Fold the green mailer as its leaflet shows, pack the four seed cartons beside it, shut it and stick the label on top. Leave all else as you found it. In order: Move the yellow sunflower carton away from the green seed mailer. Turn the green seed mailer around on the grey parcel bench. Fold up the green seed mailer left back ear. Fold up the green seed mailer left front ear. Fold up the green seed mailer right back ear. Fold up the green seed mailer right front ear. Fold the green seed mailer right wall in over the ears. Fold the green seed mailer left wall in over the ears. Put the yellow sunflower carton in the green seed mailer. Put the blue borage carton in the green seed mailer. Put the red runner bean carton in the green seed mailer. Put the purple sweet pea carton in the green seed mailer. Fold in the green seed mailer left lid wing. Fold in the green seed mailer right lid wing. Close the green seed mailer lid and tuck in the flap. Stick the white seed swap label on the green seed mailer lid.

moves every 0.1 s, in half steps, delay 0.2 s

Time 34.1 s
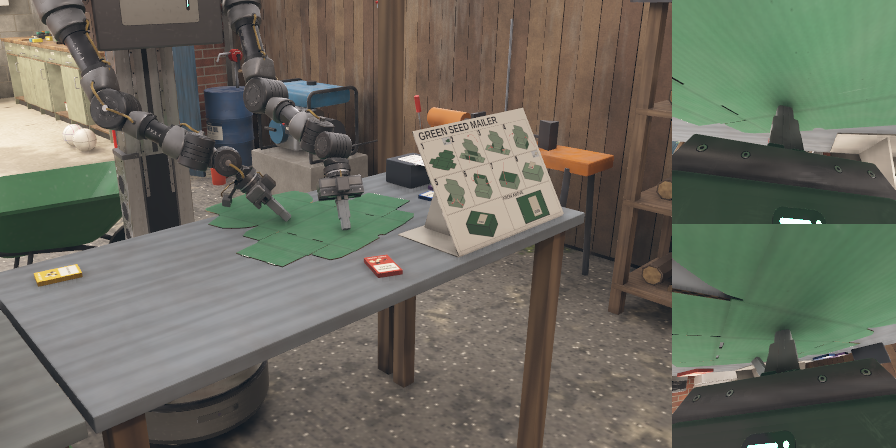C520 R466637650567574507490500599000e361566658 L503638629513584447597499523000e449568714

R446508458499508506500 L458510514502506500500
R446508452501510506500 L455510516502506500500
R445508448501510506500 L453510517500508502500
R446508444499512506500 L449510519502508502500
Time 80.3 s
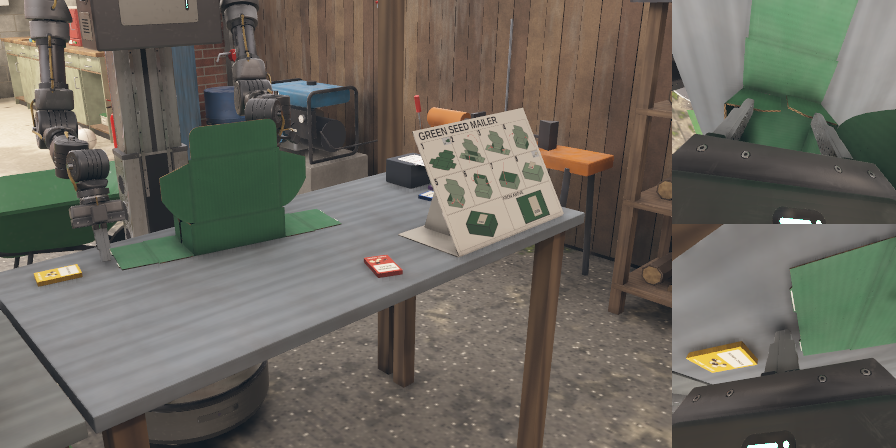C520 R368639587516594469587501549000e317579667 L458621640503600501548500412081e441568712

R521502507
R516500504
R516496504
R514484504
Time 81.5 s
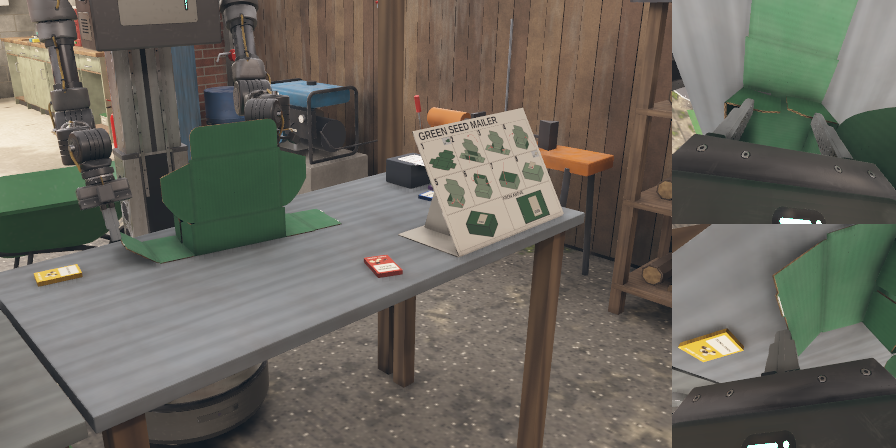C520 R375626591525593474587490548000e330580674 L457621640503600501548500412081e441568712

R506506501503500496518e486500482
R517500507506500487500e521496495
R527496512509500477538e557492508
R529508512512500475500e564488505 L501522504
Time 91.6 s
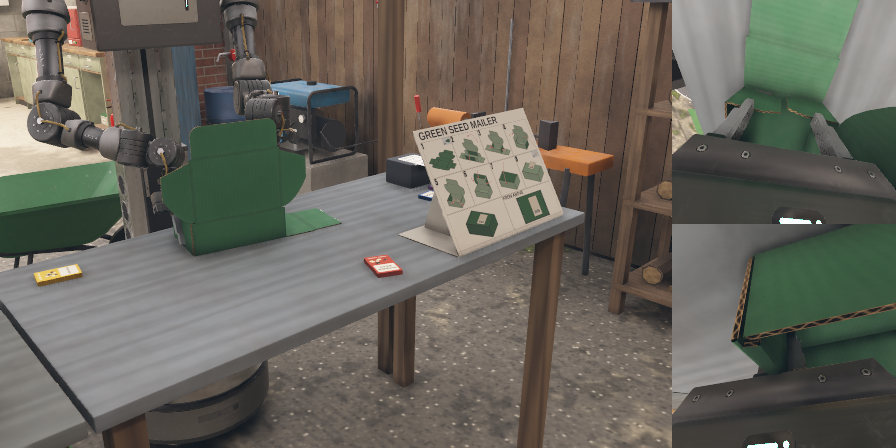C520 R410637607521591463587499549010e325573648 L457621640503600502548500412081e440568712

R503536496e502494488
R503538496e501498492
R503540496
hold
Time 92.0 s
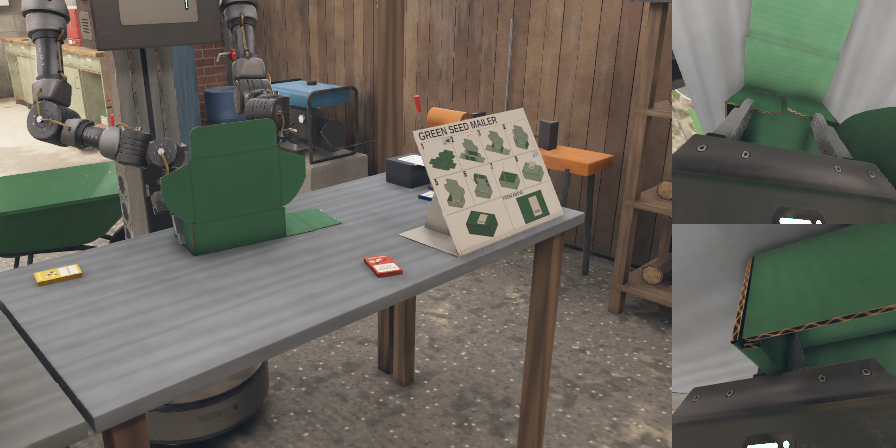C520 R410637608521591464587499549010e326572648 L457621640503600502548500412081e441568711

R505540495
hold
hold
R505522495494500497504 L502510500500500500500
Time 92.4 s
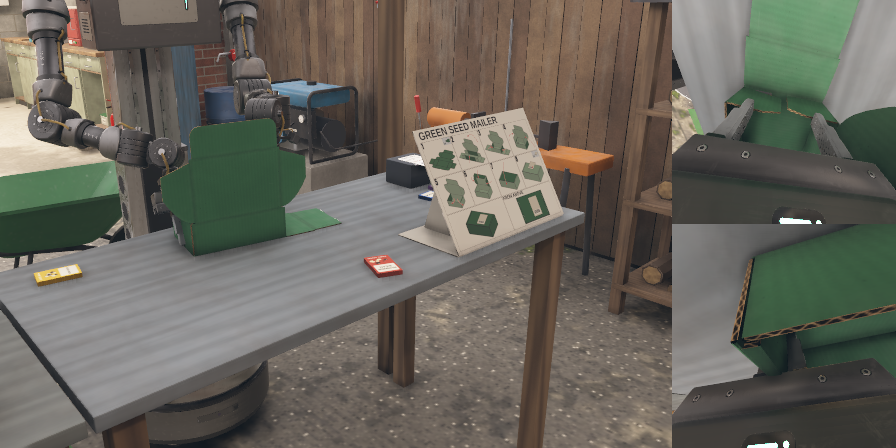C520 R409637608521591464587500549010e326572648 L457621640503600502548500412081e441568711

R505508495 L501498496498498500460
R505504493 L499482494486496496460
L503464496473488492460
L519462511465474491460
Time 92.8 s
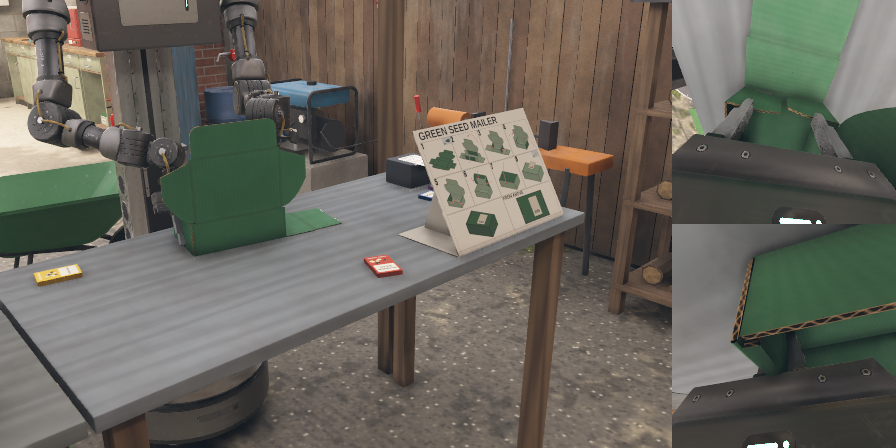C520 R409637608520591464587500549010e326573648 L457621640502600502549501413081e440568712

L537470522465458493460
R502506500496500497500 L556486530468442497463
L568500534471434502500
L575520537476428509500
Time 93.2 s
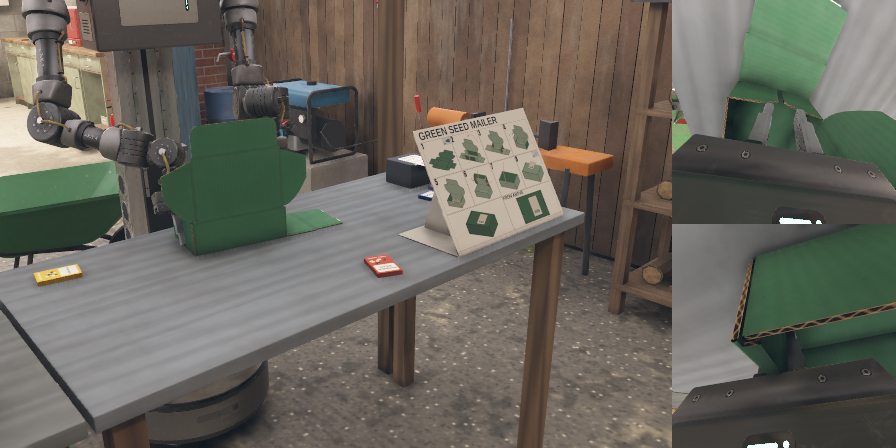C520 R410637607521591463587500549009e326572647 L460614641509598482562481424023e438574722

L577536538482428514500
L577548538485426518500
L579552538485426520500
L579552538485426520500
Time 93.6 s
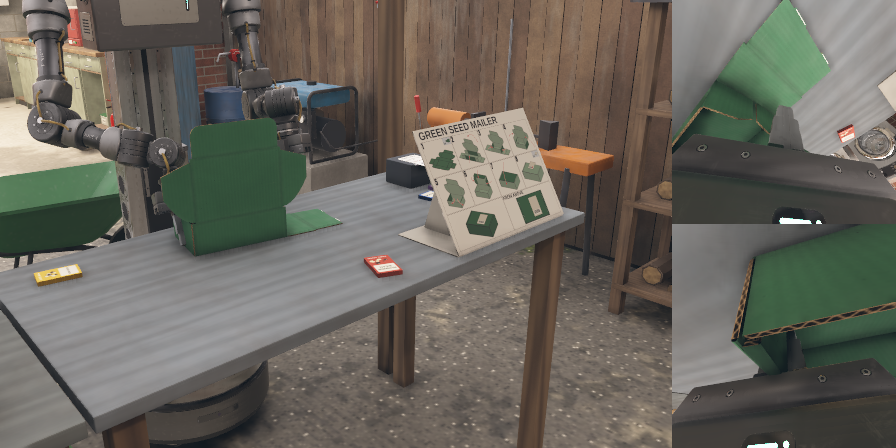C520 R410637607521591464587500549009e326572648 L474617648515595472590475464000e443577735

L577554540485426520500
L573554537487426518500
L568552532488430516500
L545550521492452511500
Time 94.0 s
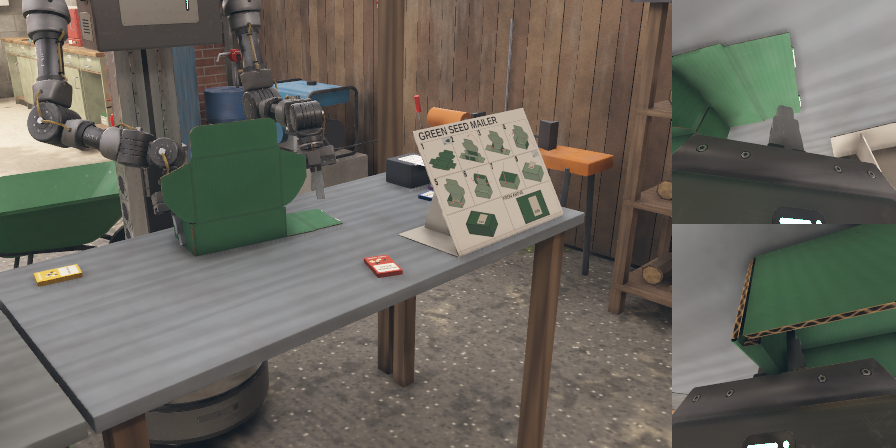C520 R410637607521591464587500549009e326572648 L490627656516594471598488516000e443578739

L519546509495478505500
L500532498498494502500
L491518495
L487506492
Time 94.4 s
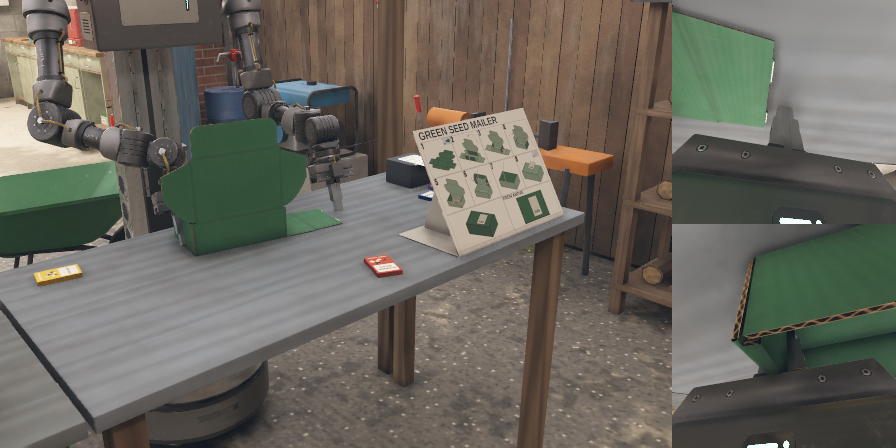C520 R410637607521591464587500549009e326572648 L499637660518594471587498549000e443578738

L483504489
L482504487
L478504485
L484502488
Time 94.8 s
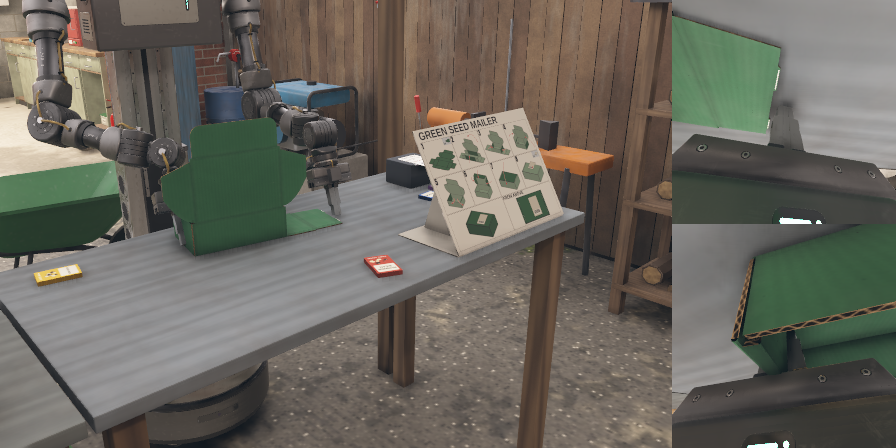C520 R410637607521591464587500549009e326572648 L498639660518594471587498549000e443578738

L489498490
L493486493
L493472493497502504500
L487462492497502508500
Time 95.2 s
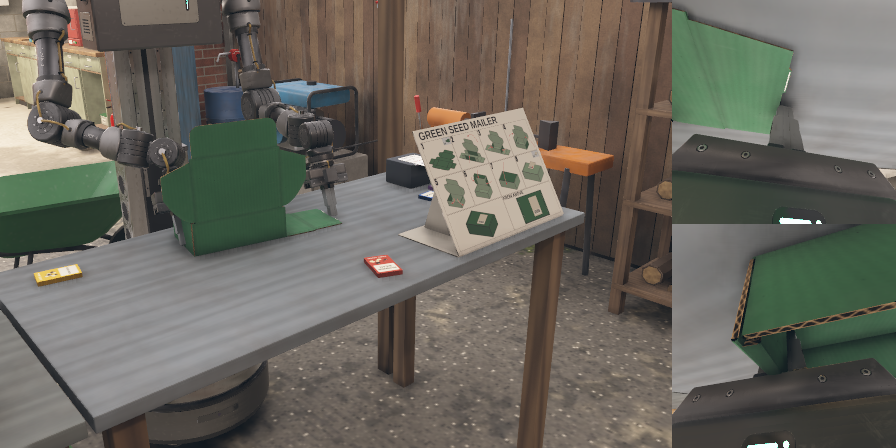C520 R410637607520591464587500549009e326572648 L495639658519594471587498549000e443578738

L480456487494500511500
L470452482489500519500
L465456479487500522500
L472472484489502517500e465492465
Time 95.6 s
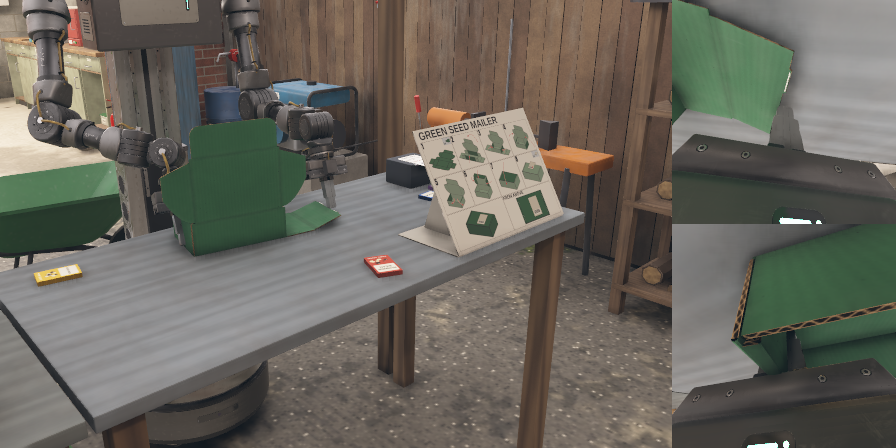C520 R410637607520591464587500549009e326572648 L494632657515594469587502549000e440578737

Le499498494
L492504497e521502509
L494506497e527502512
Le531500513
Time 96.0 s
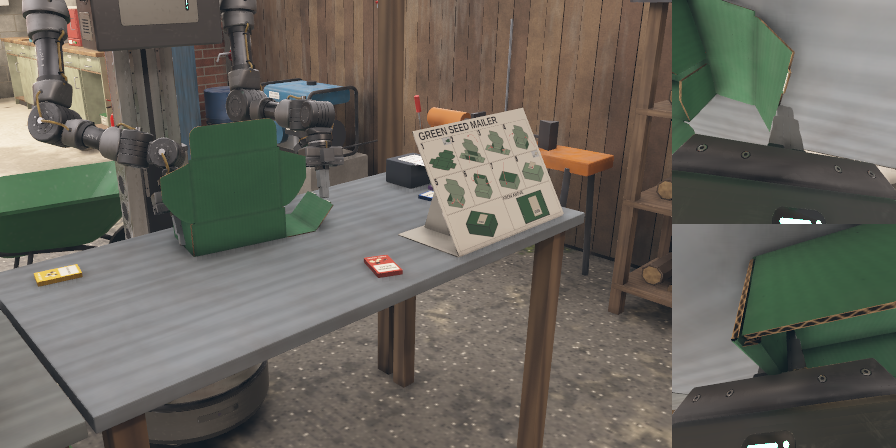C520 R410637607520591464587500549009e326572648 L490625655507593463586513549000e434577731

L493504495500500502518e533498511
R504504501 L485500492493500509500e507496491
L476496486485500518538e481492465
L474506486486502524500e476490454
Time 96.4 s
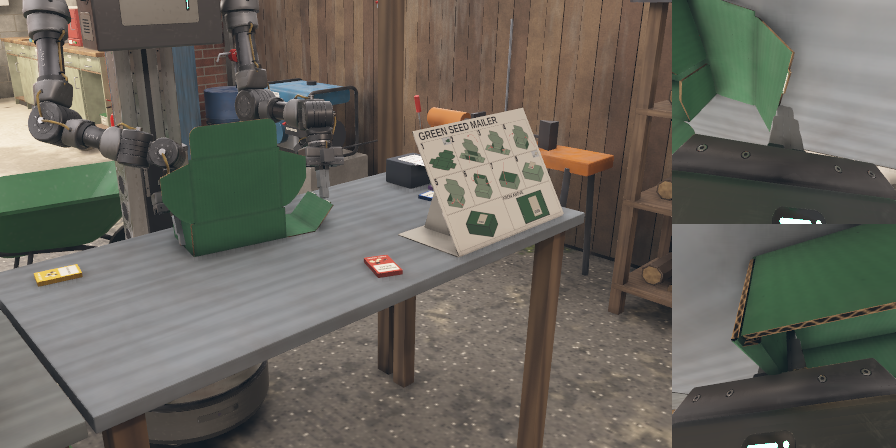C520 R410637607520591464587500549009e326572648 L490625655507593463586513549000e440577734

L481520489491502523538
L495526495495502518500
L506524503496500512524
L513520506495500507500
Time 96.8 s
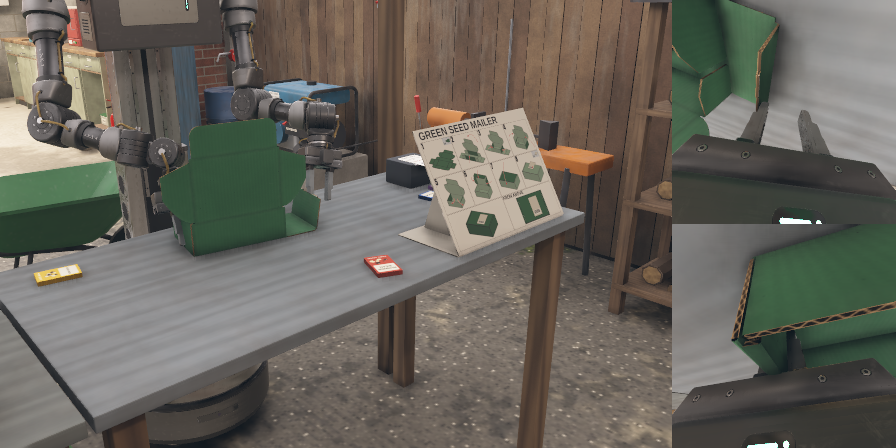C520 R410637607520591464587500549009e326572648 L486626653495590456584528547049e438576727

L513518508493500505500
L508512503495500503500
hold
hold
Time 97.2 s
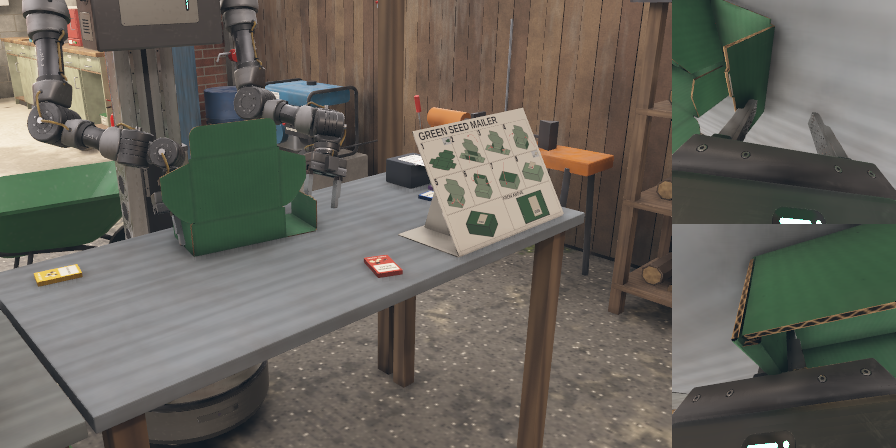C520 R410637607520591464587500549009e326572648 L488630654489587453582535546073e440575726

hold
hold
Le520502517
Le538504532
Le547504537
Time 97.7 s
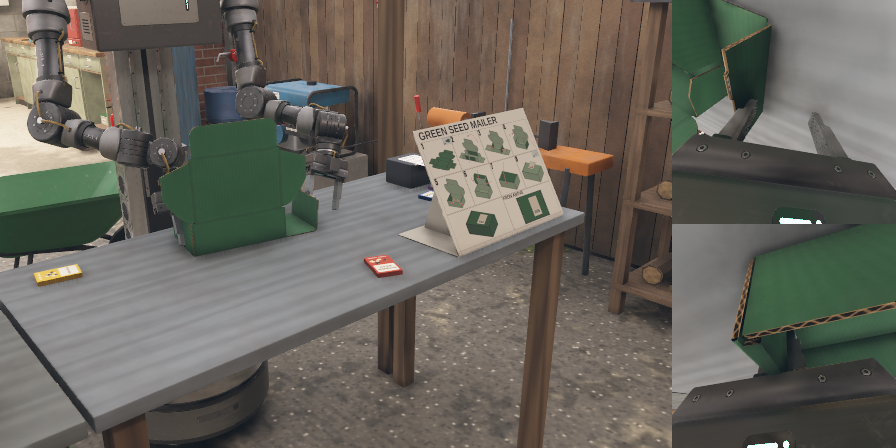C520 R410637607520591464587500549009e326572648 L488631654488587452581536545073e441575726

Le549500537
Le551498538
L500500500e551494536
L492494497493498505500e538496532
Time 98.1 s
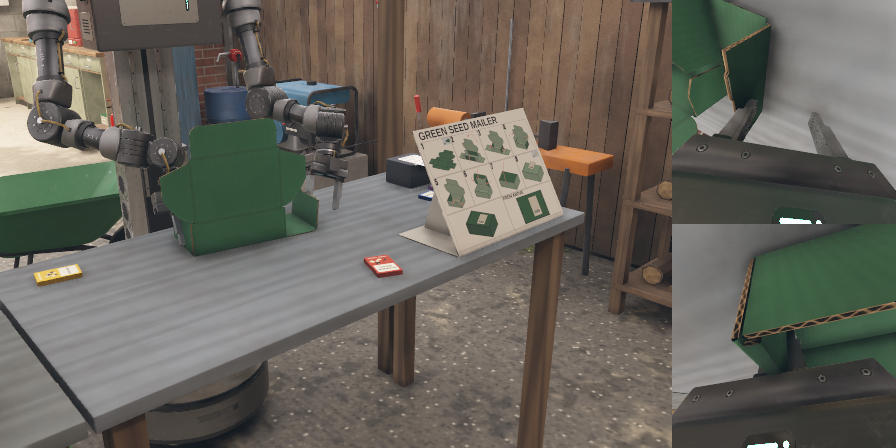C520 R410637607520591464587500549009e326572648 L488631654489587452581536546073e449575733

L485482490484496512500e515500522
L470472482475494517500
L457466474471492518500
L450478470469490520500
